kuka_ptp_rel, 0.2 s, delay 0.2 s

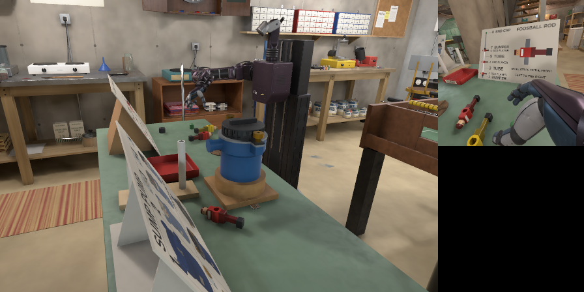R joints 80 40 -80 117 43 -56 113, 531 24 912, 12 71 -69, 99 -16 0, 56, tips 13 5 105, 20 73 105, 5 74 105, -8 34 56, -18 33 50. Torso joints 527. Base. Camera 1176 1222 1245, -51 -78 -37, -84 54 3

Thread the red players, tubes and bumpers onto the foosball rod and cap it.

PTP_REL {A1 0.20, A2 -7.55, A3 0.37, A4 -12.36, A5 1.22, A6 3.23, A7 -3.11}
GRIP(56.3)
